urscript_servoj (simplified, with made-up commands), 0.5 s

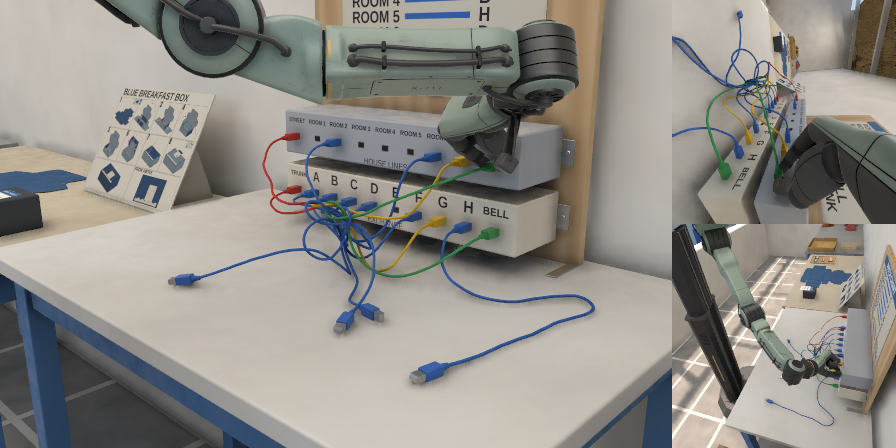R joints 64 46 43 64 -93 -149, 561 -507 177, 75 -16 -64, 31 94 13, 0, tips 18 44 148, 22 70 151, 8 54 76, -13 51 68. Torso joints 758. Base. Camera -422 -690 366, 88 38 -27, 39 -92 -2
servoj([1.1234, 0.7971, 0.7566, 1.1185, -1.6198, -2.6060])
rq_move(255)
set_thumb([0.018, 0.044, 0.148])
set_index([0.022, 0.070, 0.151])
set_middle([0.008, 0.054, 0.076])
set_ring([-0.013, 0.051, 0.068])
set_torso([0.758])
set_base([0.000, 0.000, 0.0000])

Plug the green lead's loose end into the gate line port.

servoj([1.1203, 0.7785, 0.7946, 1.1172, -1.6103, -2.5878])
set_thumb([0.024, 0.082, 0.130])
set_index([0.030, 0.028, 0.129])
set_ring([-0.013, 0.051, 0.067])
set_base([0.000, 0.000, 0.0006])
